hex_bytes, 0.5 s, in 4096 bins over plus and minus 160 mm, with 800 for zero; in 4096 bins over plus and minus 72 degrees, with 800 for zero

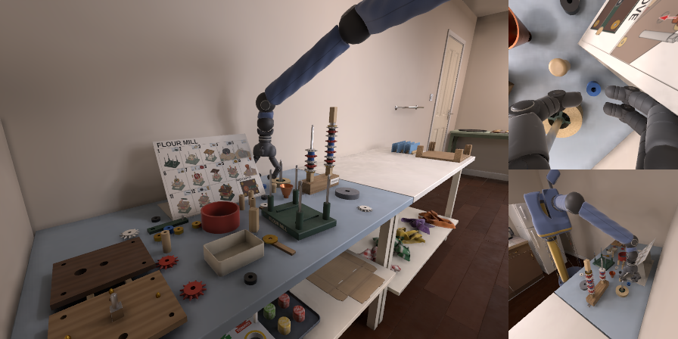R 42 326 1076, -3 100 -1, -95 -3 31, 34, tips 0 -29 158, 15 27 160, -15 28 160. Base. Camera 376, 0 25 97, 100 1 0

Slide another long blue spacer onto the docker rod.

805801825800800800C7B800800800800800800800800800800800800
